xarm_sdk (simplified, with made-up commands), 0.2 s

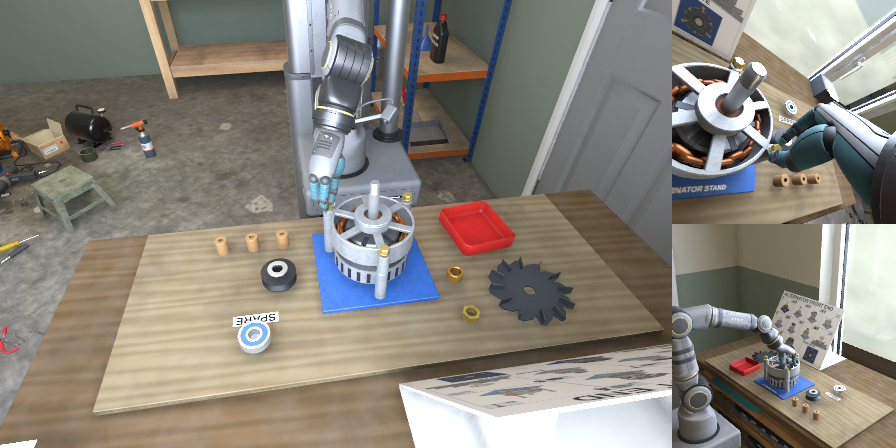R 418 -73 128, -2 1 -100, 84 -55 -2, 1, tips 12 30 104, 13 50 105, 5 37 56. Base. Camera 913 -126 527, -74 10 -67, 14 99 -1
arm.set_servo_cartesian([418.2, -72.9, 128.3, -178.6, 0.2, 56.8])
arm.set_gripper_position(13)
arm.move_thumb(12.1, 29.6, 104.5)
arm.move_index(13.1, 50.0, 105.2)
arm.move_middle(5.3, 36.8, 56.4)
base.move(0.0, 0.0, 0.0)

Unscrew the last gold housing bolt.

arm.set_servo_cartesian([419.8, -73.4, 129.3, -179.3, 0.0, 89.8])
arm.set_gripper_position(0)
arm.move_thumb(14.3, 42.3, 100.1)
arm.move_index(15.3, 37.2, 100.7)
arm.move_middle(5.3, 36.9, 54.5)
base.move(-0.1, -0.1, 0.0)
